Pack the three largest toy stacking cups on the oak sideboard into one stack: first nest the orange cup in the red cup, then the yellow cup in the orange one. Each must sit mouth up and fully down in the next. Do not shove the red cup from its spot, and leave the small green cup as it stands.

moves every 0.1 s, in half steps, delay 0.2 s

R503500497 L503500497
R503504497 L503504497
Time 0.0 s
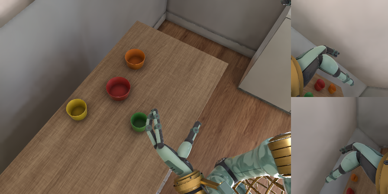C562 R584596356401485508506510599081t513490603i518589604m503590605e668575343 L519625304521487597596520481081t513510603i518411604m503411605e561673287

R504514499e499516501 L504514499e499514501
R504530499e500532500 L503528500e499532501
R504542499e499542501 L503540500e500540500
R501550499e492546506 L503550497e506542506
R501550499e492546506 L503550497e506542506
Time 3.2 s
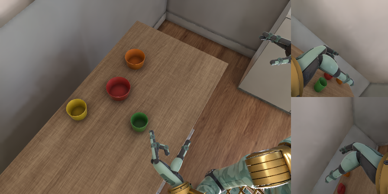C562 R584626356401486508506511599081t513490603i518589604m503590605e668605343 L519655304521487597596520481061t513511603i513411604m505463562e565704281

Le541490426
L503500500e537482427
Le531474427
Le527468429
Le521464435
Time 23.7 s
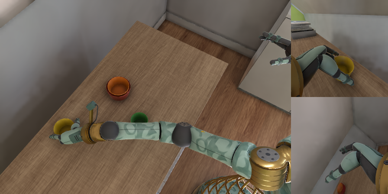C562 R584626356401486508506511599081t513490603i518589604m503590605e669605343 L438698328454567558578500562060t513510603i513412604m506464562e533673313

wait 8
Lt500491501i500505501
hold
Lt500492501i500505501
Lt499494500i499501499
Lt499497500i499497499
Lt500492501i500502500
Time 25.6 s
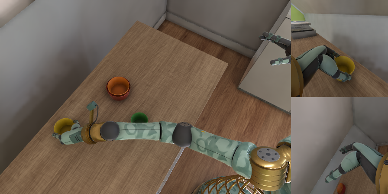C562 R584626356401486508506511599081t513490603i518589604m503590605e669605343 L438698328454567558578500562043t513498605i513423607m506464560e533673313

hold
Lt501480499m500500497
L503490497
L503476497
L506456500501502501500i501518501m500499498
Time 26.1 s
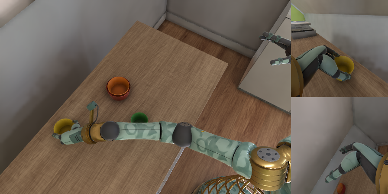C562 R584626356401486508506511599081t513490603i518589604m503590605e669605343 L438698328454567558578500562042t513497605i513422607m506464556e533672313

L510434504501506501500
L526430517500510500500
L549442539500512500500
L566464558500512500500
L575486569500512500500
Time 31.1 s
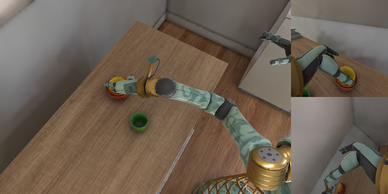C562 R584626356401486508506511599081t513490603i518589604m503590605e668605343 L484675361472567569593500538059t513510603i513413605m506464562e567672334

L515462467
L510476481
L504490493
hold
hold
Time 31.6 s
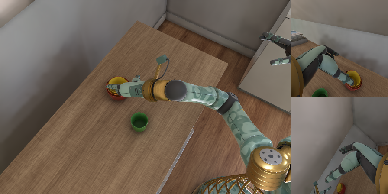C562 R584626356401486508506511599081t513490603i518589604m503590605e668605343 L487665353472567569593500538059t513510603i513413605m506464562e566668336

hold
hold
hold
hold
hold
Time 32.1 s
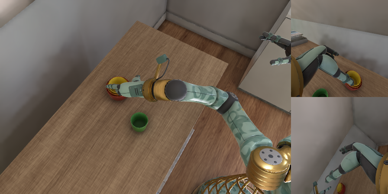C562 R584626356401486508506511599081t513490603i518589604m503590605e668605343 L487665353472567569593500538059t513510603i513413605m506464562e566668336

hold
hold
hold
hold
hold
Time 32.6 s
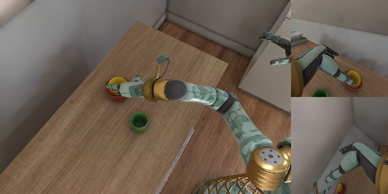C562 R584626356401486508506511599081t513490603i518589604m503590605e668605343 L487665353472567569593500538059t513510603i513413605m506464562e566668336

done
